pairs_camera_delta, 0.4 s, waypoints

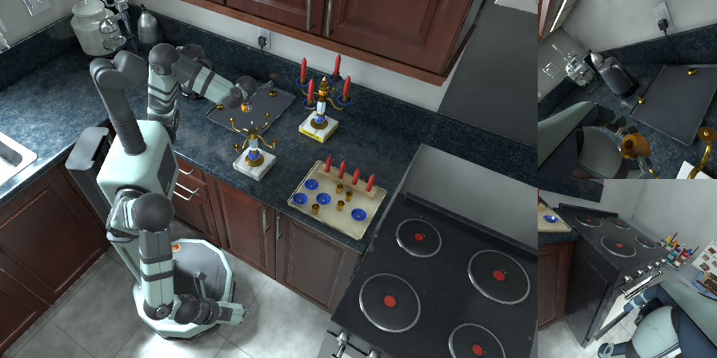R -90 370 1079, 11 25 96, 97 19 -16, 32, tips 13 9 104, 12 70 105, 5 37 62, -9 34 55. L -83 -271 1385, 19 50 85, 58 64 -51, 28, tips 13 -18 105, 20 -57 106, 5 -59 106, -8 -35 47. Base. Camera 1212, -1 -62 -78

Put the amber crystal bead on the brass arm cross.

R: position x=+0 y=+0 z=+0 grip=-1 index index_x=+0 index_y=+0 index_z=+0 middle middle_x=+0 middle_y=+0 middle_z=+0 ring ring_x=+0 ring_y=+0 ring_z=+0 | L: position x=-6 y=+50 z=-37 rotation rx=-0.6 ry=-0.5 rz=-0.7 grip=-14 thumb thumb_x=+1 thumb_y=-15 thumb_z=-3 index index_x=-1 index_y=+7 index_z=-1 middle middle_x=+0 middle_y=+8 middle_z=-2 ring ring_x=+0 ring_y=+1 ring_z=+1 | base forward=+0 left=+0 turn_left=+0.0
